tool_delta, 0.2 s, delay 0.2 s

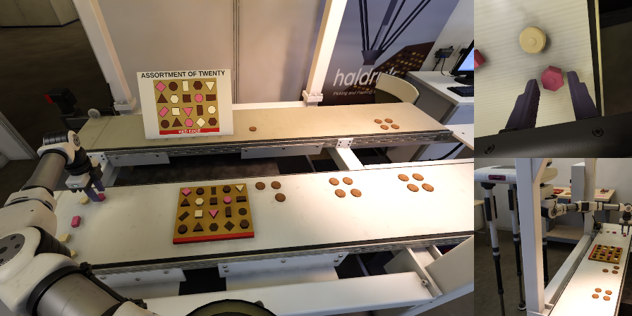R -484 587 461, 0 100 -1, -10 1 100, 34. Base. Head -4 42. Camera 618, 0 67 74, 100 0 0

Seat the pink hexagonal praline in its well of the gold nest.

R500500510500500500488 B500500500 E500501
